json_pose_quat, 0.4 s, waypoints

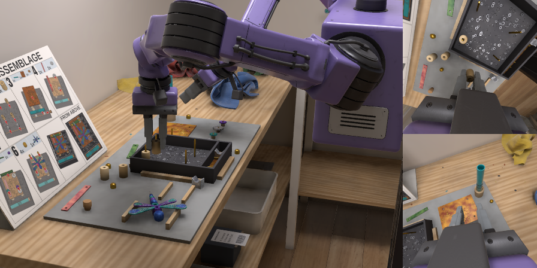R 506 -192 108, 70 -16 -69, -20 -98 3, 32. L 472 138 100, 0 0 -100, -95 -31 0, 19. Base. Camera 11 1278 597, 28 -89 -36, -95 -30 1
{"right": {"position": [0.506, -0.192, 0.108], "rotation": [0.054, 0.917, -0.084, 0.387], "gripper": 0.032}, "left": {"position": [0.472, 0.138, 0.100], "rotation": [0.000, -0.810, 0.587, 0.000], "gripper": 0.019}, "base": [0.000, 0.000, 0.000]}

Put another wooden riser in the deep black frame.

{"right": {"position": [0.539, -0.235, 0.109], "rotation": [0.063, 0.851, -0.105, 0.511]}, "left": {"position": [0.442, 0.101, 0.100], "rotation": [-0.001, -0.972, 0.236, 0.002], "gripper": 0.014}, "base": [0.000, 0.000, -0.001]}
